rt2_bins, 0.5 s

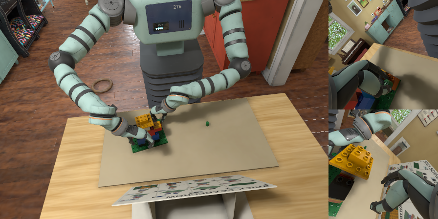R 517 -170 919, 0 0 -100, 21 98 0, 52, tips 12 7 104, 18 72 105, 4 72 105. L 345 -98 836, -2 -1 -100, 19 98 -1, 11, tips 11 -25 104, 18 -51 106, 3 -48 104. Base. Camera 965 -72 1594, -67 0 -75, 9 99 -8

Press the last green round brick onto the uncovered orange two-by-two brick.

0 123 141 159 128 128 130 89 128 128 128 128 128 128 128 128 128 153 178 158 128 127 107 104 129 143 128 128 112 128 128 112 129 128 128 128
